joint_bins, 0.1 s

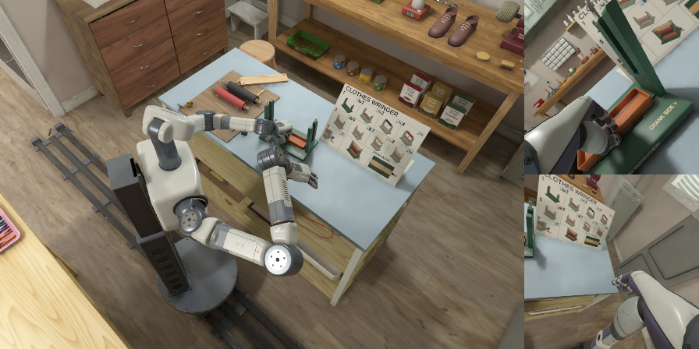R joints 111 52 -76 124 -99 102 -102, 462 -193 1151, 0 0 -100, 99 -17 0, 96, tips 15 -12 123, 21 106 124, 4 106 125, -13 107 122, -28 104 102. L joints 44 38 -46 106 13 -88 62, 621 235 884, 18 9 -98, -92 -33 -20, 2, tips 15 -35 125, 20 -53 126, 4 -51 124, -12 -48 122, -28 -50 109. Torso joints 657. Base. Camera 55 -871 2293, 21 54 -81, 93 -37 0

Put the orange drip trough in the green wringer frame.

128 128 128 128 128 128 128 255 128 128 128 128 128 128 128 128 128 128 128 128 128 128 128 128 128 128 128 128 127 128 50 128 131 128 128 126 128 128 125 128 128 124 128 128 123 128 128 128 128 128
